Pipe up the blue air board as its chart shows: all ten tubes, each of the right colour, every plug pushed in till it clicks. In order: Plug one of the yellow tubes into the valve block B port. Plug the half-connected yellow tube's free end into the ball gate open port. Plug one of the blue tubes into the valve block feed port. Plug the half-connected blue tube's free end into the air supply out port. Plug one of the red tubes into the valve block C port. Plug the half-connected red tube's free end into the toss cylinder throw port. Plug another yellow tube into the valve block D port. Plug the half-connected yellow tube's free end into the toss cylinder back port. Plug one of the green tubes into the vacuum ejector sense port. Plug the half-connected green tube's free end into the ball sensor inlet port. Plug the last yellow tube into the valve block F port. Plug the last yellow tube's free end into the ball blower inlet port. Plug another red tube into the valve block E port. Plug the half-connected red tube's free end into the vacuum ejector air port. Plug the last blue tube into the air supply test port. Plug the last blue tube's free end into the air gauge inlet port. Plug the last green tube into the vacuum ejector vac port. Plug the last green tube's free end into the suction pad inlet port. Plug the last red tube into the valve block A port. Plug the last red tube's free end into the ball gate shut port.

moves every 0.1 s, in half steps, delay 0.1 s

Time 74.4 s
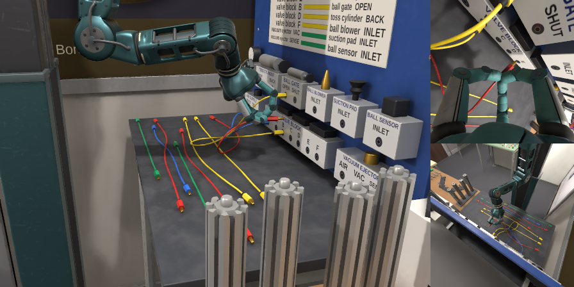C520 R534570483564576505544468416000t500490637i505503634m491505637e439518468

R501568524500468496500t500515488i486492487m519489482
R510556519500472496500t500517487i484491485m521488480
R520538516500478496500t500519485i482490482m523487477
R523522510500484498500t500520483i481489480m524486475
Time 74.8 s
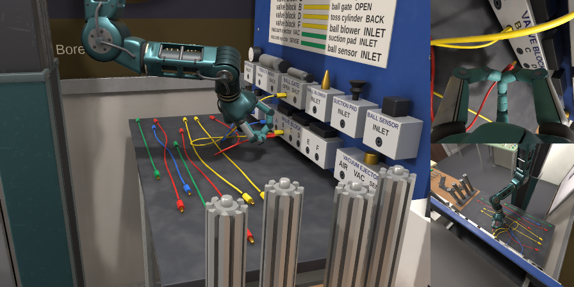C520 R536582488564574518559467426000t500490637i505503634m491505638e445518468

R515508506
Rt500516487i485491486m520488481
R500500500t500515489i486492488m518489483
Rt500515488
